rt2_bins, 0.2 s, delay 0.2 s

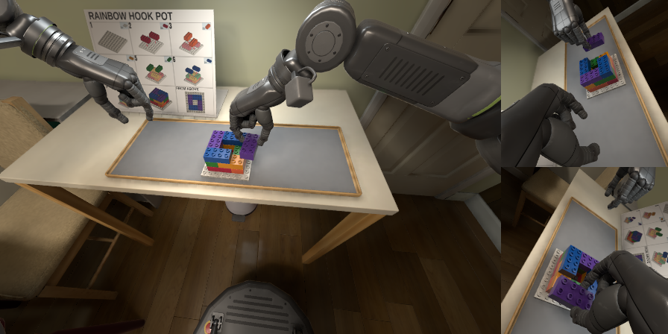R 483 48 927, 0 0 -100, 17 98 0, 15, tips 15 25 124, 16 66 125, 7 43 66, -9 40 58, -21 40 53. L 495 312 965, 0 0 -100, -26 97 0, 25, tips 14 -20 124, 15 -75 125, 6 -44 74, -10 -40 66, -22 -39 59. Base. Head 6 39. Camera 197 11 1200, 60 8 -80, 11 -99 -2

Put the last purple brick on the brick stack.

0 129 131 126 128 128 130 254 128 128 128 128 128 128 128 129 127 127 129 127 128 128 127 127 128 129 128 128 128 189 128 128 128 128 128 128 128 128 128 128 128 128 128 128 128 128 128 128 128 128
